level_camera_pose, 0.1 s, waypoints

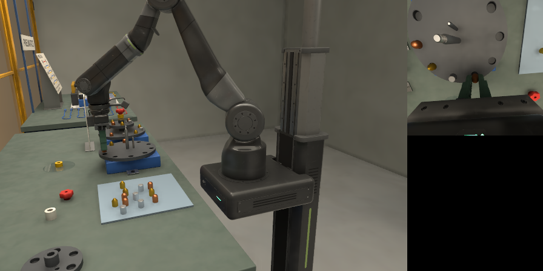R -359 329 1047, 0 100 0, 34 0 -94, 15. Base. Camera 417, -1 27 96, 100 2 0
R410582512500600500534500406015 B500500500

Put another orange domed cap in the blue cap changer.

R410585512500600501535500406008
